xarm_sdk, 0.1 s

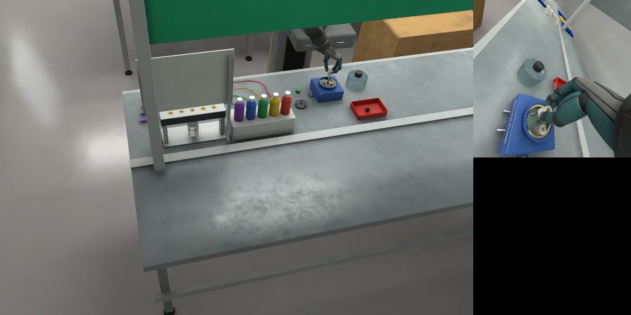R 439 -37 113, 0 0 -100, 46 89 0, 10, tips 13 25 104, 20 46 106, 6 49 106. Base. Camera 1865 -761 1249, -66 16 -74, 19 98 3
arm.set_servo_cartesian([439.0, -37.4, 113.3, -179.9, 0.2, 152.8])
arm.set_gripper_position(105)
arm.move_thumb(12.6, 24.9, 104.5)
arm.move_index(19.6, 45.8, 105.6)
arm.move_middle(5.6, 49.1, 105.6)
base.move(0.0, 0.0, 0.0)

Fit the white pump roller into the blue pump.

arm.set_servo_cartesian([439.1, -37.5, 113.4, -180.0, 0.2, 152.6])
arm.set_gripper_position(0)
arm.move_thumb(12.5, 37.3, 101.3)
arm.move_index(18.3, 40.0, 103.5)
arm.move_middle(5.1, 42.0, 102.5)
base.move(0.0, 0.2, 0.0)
